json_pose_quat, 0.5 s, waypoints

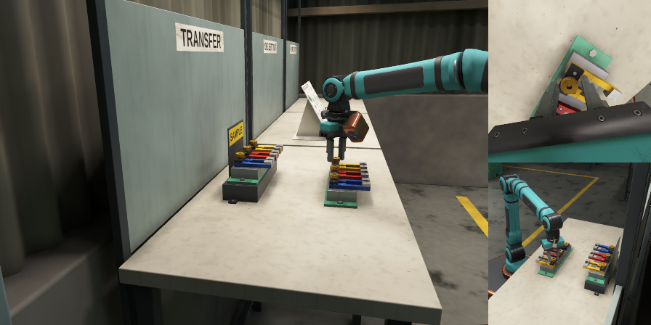R 420 -508 79, 0 0 -100, -92 -39 0, 37. Base. Camera 869 699 406, -11 -96 -26, -99 12 -2
{"arm": {"position": [0.420, -0.508, 0.079], "rotation": [0.000, 0.835, -0.550, -0.001], "gripper": 0.037}, "base": [0.000, 0.000, 0.000]}

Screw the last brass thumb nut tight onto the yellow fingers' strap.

{"arm": {"position": [0.422, -0.508, 0.079], "rotation": [0.000, 0.835, -0.551, -0.001]}}
